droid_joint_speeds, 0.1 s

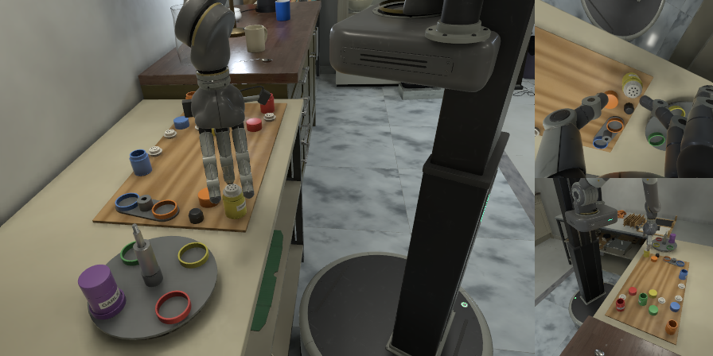R joints -13 48 46 128 -79 39 -34, 299 331 121, 0 1 -100, -71 70 1, 53, tips 0 -39 176, 30 121 161, 0 38 178, -30 124 158. Torso joints 910. Base. Camera -182 800 533, 52 -64 -56, -81 -58 -8

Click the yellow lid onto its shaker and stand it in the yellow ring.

[0.57, -0.04, -0.01, -0.01, 0.12, 0.02, -0.70, 0.61, 0.000, 0.000, 0.000, 0.000, 0.024, -0.015, 0.000, 0.000, 0.000, 0.000, 0.000, 0.000, 0.001, 0.000, 0.000, 0.00]
